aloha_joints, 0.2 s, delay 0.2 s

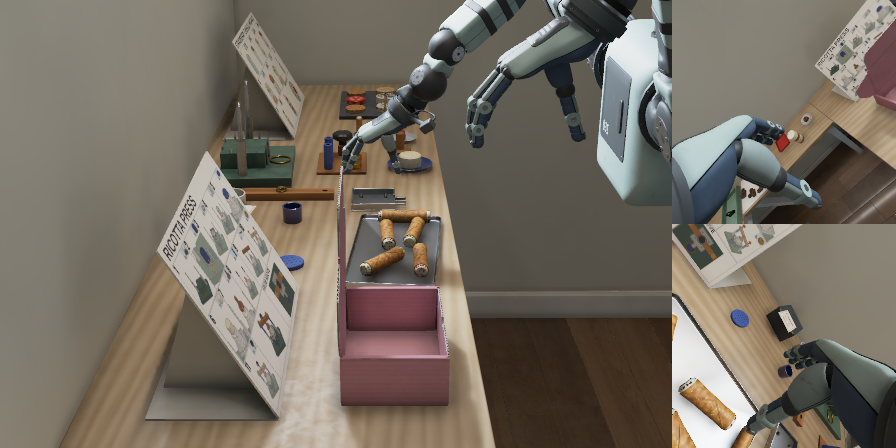R joints 147 61 2 114 20 18 -59, 482 -406 1006, 5 -11 -99, 100 1 5, 81, tips 13 -10 103, 18 89 104, 3 90 105, -11 90 102. L joints 166 1 -84 98 -78 -37 -11, 334 465 1349, 0 0 -100, -100 0 0, 81, tips 13 10 103, 18 -89 104, 3 -89 105, -11 -90 102. Torso joints 840. Base. Camera 491 1387 1638, 3 -92 -39, -100 -3 -2
[2.891, 0.023, -1.471, 1.703, -1.353, -0.652, -0.193, 1.00, 0.013, 0.010, 0.103, 0.018, -0.089, 0.104, 0.003, -0.089, 0.105, -0.011, -0.090, 0.102, 2.568, 1.063, 0.032, 1.983, 0.349, 0.317, -1.024, 1.00, 0.013, -0.010, 0.103, 0.018, 0.089, 0.104, 0.003, 0.090, 0.105, -0.011, 0.090, 0.102, 0.840, 0.000, 0.000, 0.000]

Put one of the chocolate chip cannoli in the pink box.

[2.890, 0.023, -1.470, 1.702, -1.352, -0.651, -0.193, 1.00, 0.013, 0.010, 0.103, 0.018, -0.089, 0.104, 0.003, -0.089, 0.105, -0.011, -0.090, 0.102, 2.608, 1.142, -0.045, 2.018, 0.343, 0.330, -1.161, 1.00, 0.013, -0.010, 0.103, 0.018, 0.089, 0.104, 0.003, 0.090, 0.105, -0.011, 0.090, 0.102, 0.839, 0.000, 0.000, 0.000]
